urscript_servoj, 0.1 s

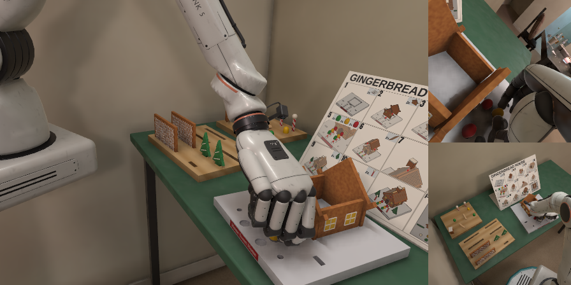R joints 51 29 121 -85 43 109, 283 -474 806, -12 2 -99, -33 -94 2, 4, tips 24 46 154, 25 83 157, 9 62 99, -14 58 88, -30 57 80. Torso joints 523. Base. Camera -171 -673 1181, 74 55 -37, 61 -80 3
servoj([0.8931, 0.5122, 2.1152, -1.4771, 0.7492, 1.9045])
rq_move(247)
set_thumb([0.024, 0.046, 0.154])
set_index([0.025, 0.083, 0.157])
set_middle([0.009, 0.062, 0.099])
set_ring([-0.014, 0.058, 0.088])
set_little([-0.030, 0.057, 0.080])
set_torso([0.523])
set_base([0.000, 0.000, 0.0000])

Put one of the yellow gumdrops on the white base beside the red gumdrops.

servoj([0.8942, 0.5162, 2.1152, -1.4822, 0.7472, 1.9117])
rq_move(253)
set_thumb([0.024, 0.049, 0.154])
set_index([0.025, 0.080, 0.156])
set_base([0.000, 0.000, -0.0001])
